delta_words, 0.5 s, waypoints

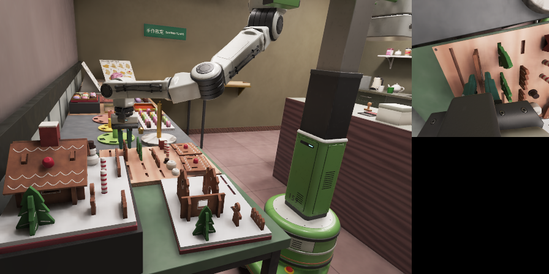R -290 359 933, 0 100 0, 93 0 38, 21. Base. Camera 404, 2 31 95, 100 -7 0

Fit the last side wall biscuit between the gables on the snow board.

R down 4 tipaway 0 close 13 B500500500
